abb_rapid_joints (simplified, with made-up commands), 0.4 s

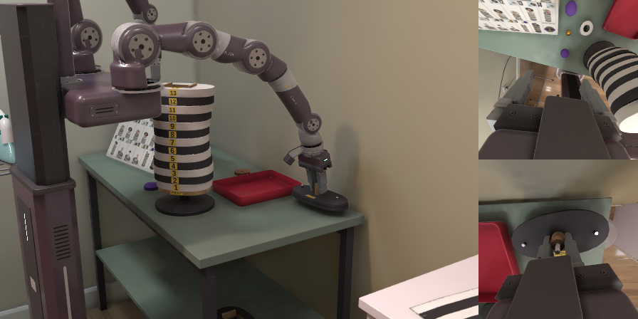R joints 11 88 8 48 7 23 -21, 604 -288 786, 23 0 -97, 5 -100 1, 27. L joints 10 -19 53 112 -1 34 -10, 302 232 1082, -1 0 -100, 0 -100 0, 94. Torso joints 824. Base. Camera -551 -1479 1366, 56 78 -28, 81 -59 -1
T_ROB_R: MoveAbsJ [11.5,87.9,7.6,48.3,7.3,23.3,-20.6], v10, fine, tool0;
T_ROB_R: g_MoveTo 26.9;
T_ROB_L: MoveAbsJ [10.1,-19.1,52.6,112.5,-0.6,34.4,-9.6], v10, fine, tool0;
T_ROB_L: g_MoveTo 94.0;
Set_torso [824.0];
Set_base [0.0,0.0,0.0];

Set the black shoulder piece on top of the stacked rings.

T_ROB_R: MoveAbsJ [9.0,60.7,16.9,72.6,11.5,17.1,-26.3], v300, fine, tool0;
T_ROB_R: g_MoveTo 17.2;
Set_base [-0.1,0.0,0.0];
